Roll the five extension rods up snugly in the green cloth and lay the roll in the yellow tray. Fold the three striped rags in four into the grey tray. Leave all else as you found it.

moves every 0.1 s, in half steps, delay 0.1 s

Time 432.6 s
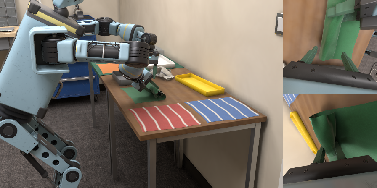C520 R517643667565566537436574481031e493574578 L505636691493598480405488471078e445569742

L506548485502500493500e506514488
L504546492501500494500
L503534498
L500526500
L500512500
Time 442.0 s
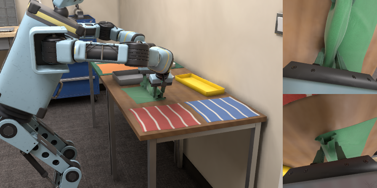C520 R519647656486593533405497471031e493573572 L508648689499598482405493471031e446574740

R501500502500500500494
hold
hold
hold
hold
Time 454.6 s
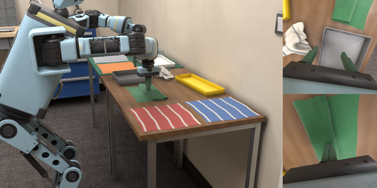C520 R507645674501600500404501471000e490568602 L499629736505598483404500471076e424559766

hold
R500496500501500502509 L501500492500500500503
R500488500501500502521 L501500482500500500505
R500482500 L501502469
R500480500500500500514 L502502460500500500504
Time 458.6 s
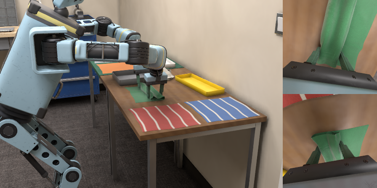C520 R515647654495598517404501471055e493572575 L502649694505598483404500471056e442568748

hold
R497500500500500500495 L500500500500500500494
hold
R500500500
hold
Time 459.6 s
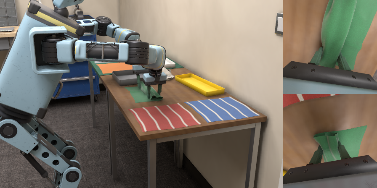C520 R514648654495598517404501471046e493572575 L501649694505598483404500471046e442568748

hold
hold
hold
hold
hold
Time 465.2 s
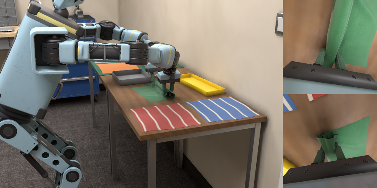C520 R532647660495599516404500471029e493575589 L520648700505598483404500471029e448573737

R500500500
hold
hold
hold
hold
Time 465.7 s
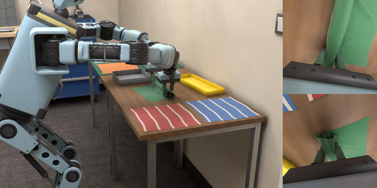C520 R532647660495599516404500471029e493575589 L520648700505598483404500471030e448573737

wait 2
R500500500
R500500500500500500506 L500502500502500499506
R501502502 L500506500
R501504502502500499505 L502508499500500500508
hold
R502500499
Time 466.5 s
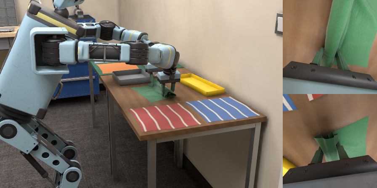C520 R532648660495598517404500471040e493576589 L520649700505599484404500471040e448573736

hold
hold
hold
hold
hold
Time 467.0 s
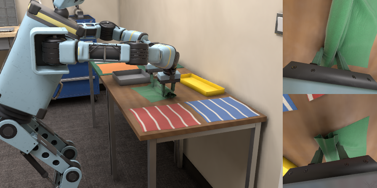C520 R532648660495598517404501471040e493576588 L520649699505599484404500471040e448573736

hold
hold
hold
hold
hold
hold
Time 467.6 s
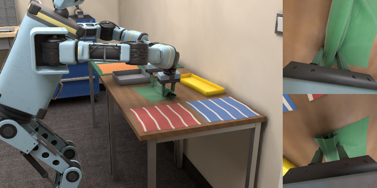C520 R532648660495598517404501471040e493576588 L520649699505599484404500471040e448573736

hold
hold
hold
hold
hold
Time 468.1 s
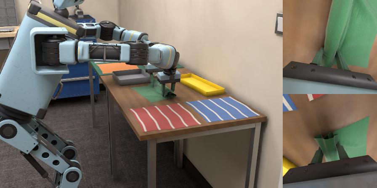C520 R532648660495598517404501471040e493576589 L520649699505599484404500471040e448573736

hold
hold
hold
hold
hold
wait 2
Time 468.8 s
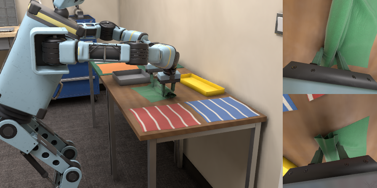C520 R532648660495598517404501471040e493576589 L520649699505599484404500471040e448573736

hold
hold
hold
hold
hold
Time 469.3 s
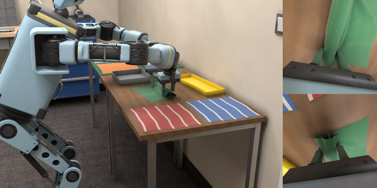C520 R532648660495598517404501471040e493576589 L520649699505599484404500471040e448573736

hold
hold
hold
hold
hold
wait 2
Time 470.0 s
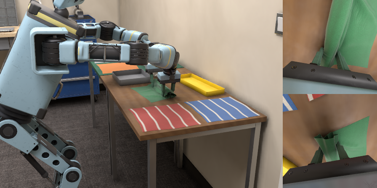C520 R532648660495598517404501471041e493576589 L520649699505599484404500471040e448573736

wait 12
R500500500501500502505 L501500502500500500505
hold
R500500500500500500505 L500500500500500500505
hold
hold
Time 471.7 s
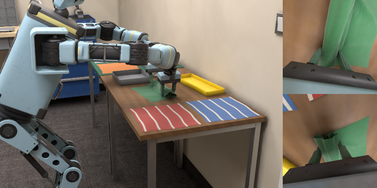C520 R532648660495598517404500471051e493576588 L520649700505599484404500471050e448573736

hold
hold
hold
hold
hold
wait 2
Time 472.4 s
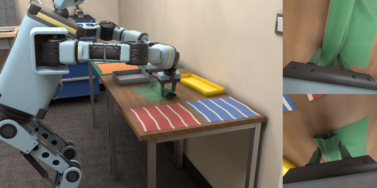C520 R532648660495598517404500471051e493576588 L520649700505599484404500471050e448573736

hold
hold
hold
hold
hold
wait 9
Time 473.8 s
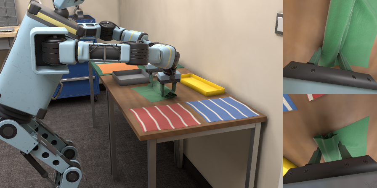C520 R532648660495598517404500471051e493576588 L520649700505599484404500471050e448573736

hold
hold
hold
hold
hold
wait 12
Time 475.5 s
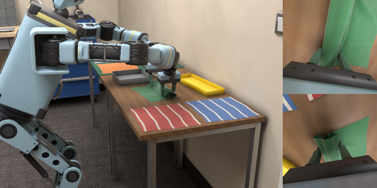C520 R532648660495598517404500471051e493576588 L520649700505599484404500471050e448573736

hold
hold
hold
hold
hold
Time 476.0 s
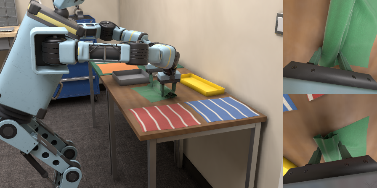C520 R532648660495598517404500471051e493576588 L520649700505599484404500471050e448573736

hold
hold
hold
hold
R500500500500500500506 L500500500500500500506
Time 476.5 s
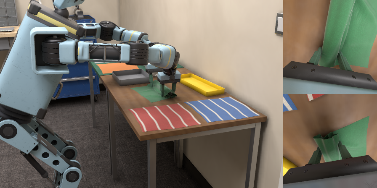C520 R532648660495598517404500471051e493576588 L520649700505599484404500471050e448573736

hold
hold
hold
R500500500500500500497
hold
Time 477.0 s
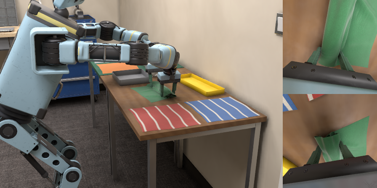C520 R532648660495598517404500471057e493576588 L520649700505599484404500471056e448573736

hold
hold
hold
hold
R500500500500500500503
hold
